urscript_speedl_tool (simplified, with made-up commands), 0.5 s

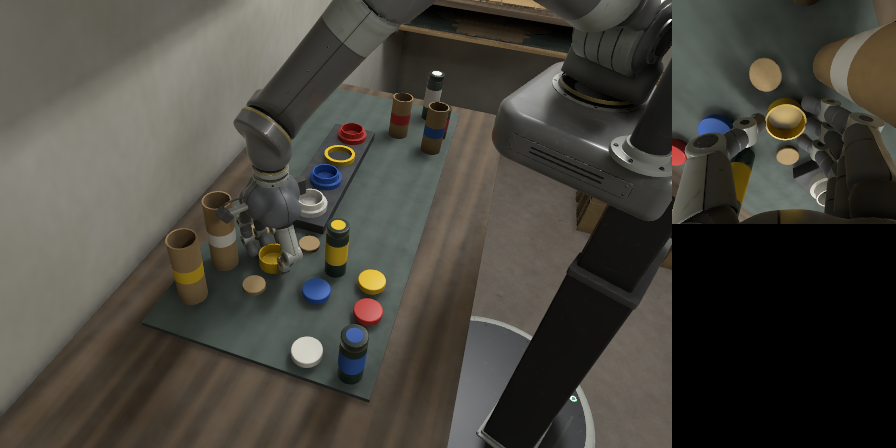R -83 672 662, 0 100 0, -56 0 83, 52, tips 0 -36 175, 30 31 177, 0 39 178, -30 31 177. Base. Camera 720, 3 67 74, 100 -5 0

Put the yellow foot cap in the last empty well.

speedl(in_tool([-0.094, 0.072, -0.092, 0.00, 0.00, -0.06]), a=5)
rq_move(193)
set_thumb([0.000, 0.000, 0.000])
set_index([0.000, -0.002, 0.000])
set_middle([0.000, -0.004, 0.000])
set_ring([0.000, -0.002, 0.000])
set_base([0.000, 0.000, 0.000])
